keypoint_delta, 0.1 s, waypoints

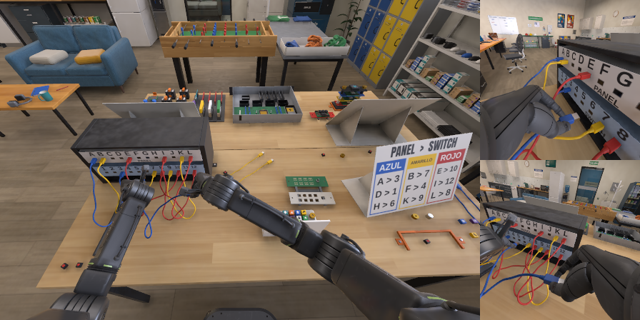R -152 527 331, -53 85 -3, -6 0 100, 3, tips 14 27 104, 13 48 105, 5 38 53, -8 36 47, -18 35 43. L -391 614 430, 4 75 66, 100 -1 -5, 3, tips 13 -28 105, 13 -50 105, 5 -37 53, -9 -36 47, -18 -35 43. Base. Head 0 48. Camera 742, 0 75 67, 100 0 0

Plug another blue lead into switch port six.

R499499499500500505500500496t501515495i503485494m500500500r500499501l501499500 L499500500496501500505501500t500487496i502513495r501501501l501501501 B500500499
